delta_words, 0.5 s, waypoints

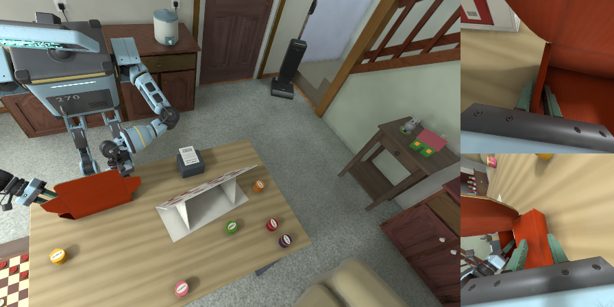R -560 1002 446, 77 63 -6, -62 72 -31, 41. L -312 1050 568, 38 82 -42, -86 15 -49, 22. Base. Camera 1075, 13 78 62, 99 -17 0

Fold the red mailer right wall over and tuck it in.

R right 44 down 5 away 11 tipnear 16 cw 6 tipleft 13 close 2 L right 1 down 15 tipnear 1 tipright 2 close 3 B500500500
